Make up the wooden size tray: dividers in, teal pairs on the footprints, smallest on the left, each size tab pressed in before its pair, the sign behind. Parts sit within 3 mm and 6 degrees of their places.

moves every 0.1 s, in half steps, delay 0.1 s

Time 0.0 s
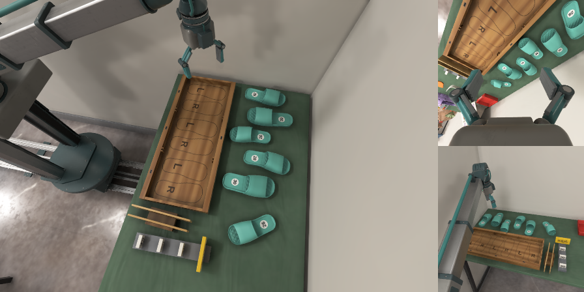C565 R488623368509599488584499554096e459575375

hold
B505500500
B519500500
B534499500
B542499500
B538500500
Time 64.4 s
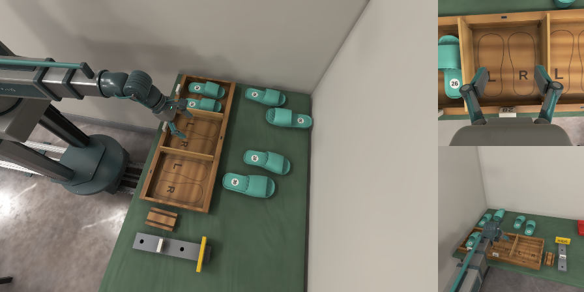C565 R470681352552585489479500402080e415633361

R638504453
R638504453
R638504453499502498500
R638504453499502498500
R636504454
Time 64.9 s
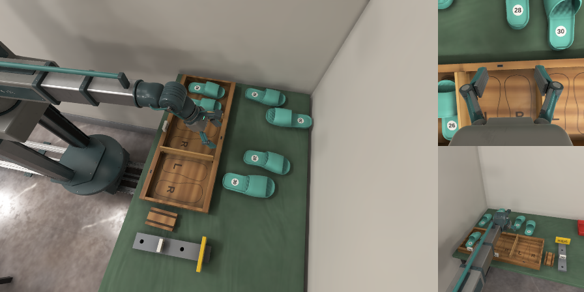C565 R498682342553584489479500402080e442634353

R638504453
R638504453498502496500
R634504455
R617502460
R593502467
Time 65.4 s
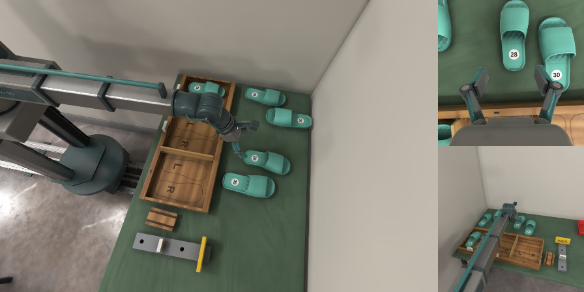C565 R525682333554583487478500403080e470636345

R560500480
hold
R510500497
hold
hold
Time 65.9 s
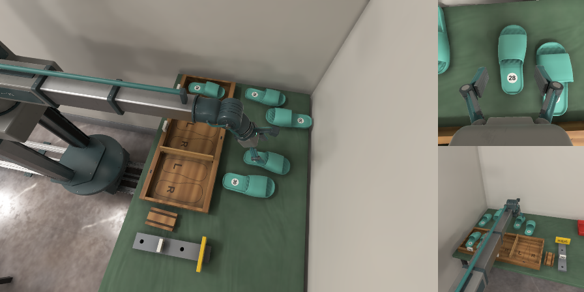C565 R537683329555583487477500403080e482636341

R512524498
R527548495502502499500
R535564493
R536568491
R532560492
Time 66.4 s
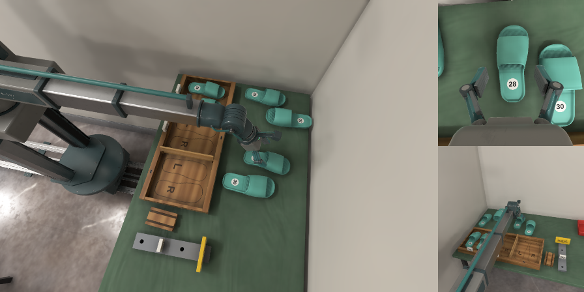C565 R541690328555583487477500403080e485641340

R528552492
R521538496
hold
hold
R500500500500500500460
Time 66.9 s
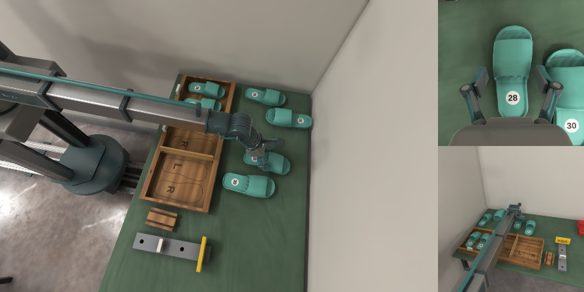C565 R546698327555583487477500403080e490649339

R500500500500500500460
R500500500500500500460
R500500500500500500460
R500500500500500500460
R500500500500500500490
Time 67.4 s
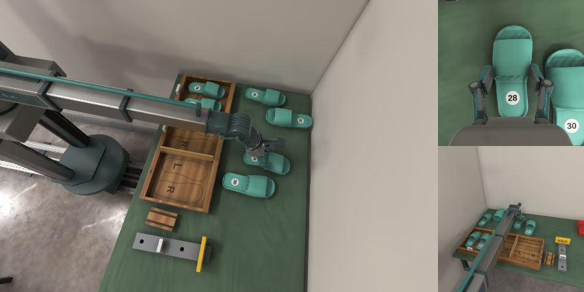C565 R546698327555583487477500403063e490650339

R500500500500500500490
R500500500500500500490
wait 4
R500466500
R496430502
R482396509
R461390520
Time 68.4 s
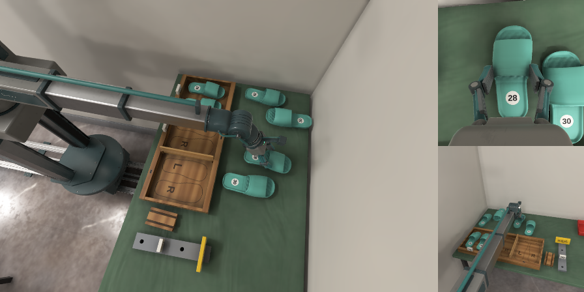C565 R546692327555582487477500403062e490646339

R430412539
R403442552
R384470563500498500500
R375490567
R373500568500498500500
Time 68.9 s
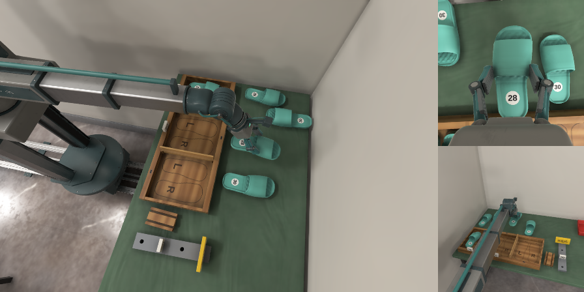C565 R527678337555582487477500403062e471632348

R371504569500498500500
R371504569
R371504569500498500500
R372504571
R371504569500498500500
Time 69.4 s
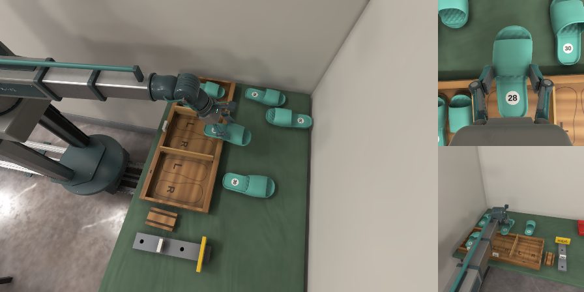C565 R501678351556582488478500402062e445632361

R373504568
R377504566501498502500
R393504558
R412504548
R443502529
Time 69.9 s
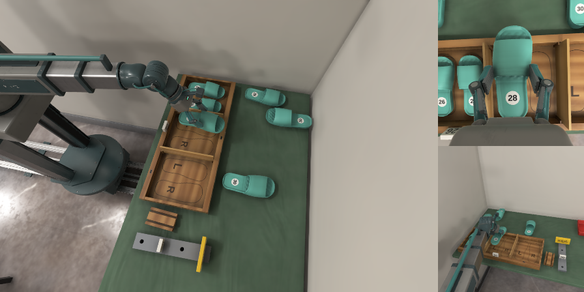C565 R480679363556582489479500402062e425633370

R472502515
hold
hold
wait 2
R499520503
R499542503
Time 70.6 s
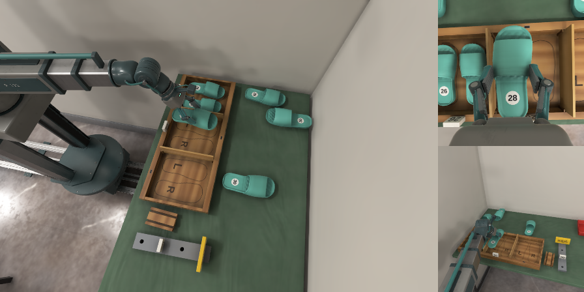C565 R475679365555583489479501402062e418633373

R499560503
R499566503
R499560503
R500552504
R502540504500498500500
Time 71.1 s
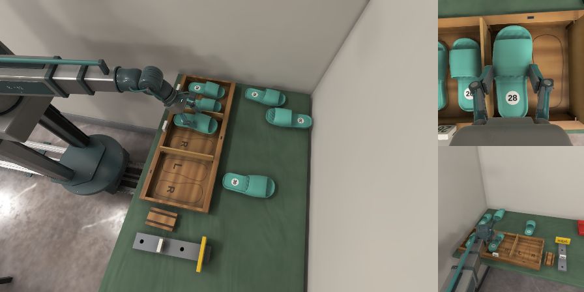C565 R475691366555583489479501402062e418644373

R501528502
R501518502
hold
hold
hold
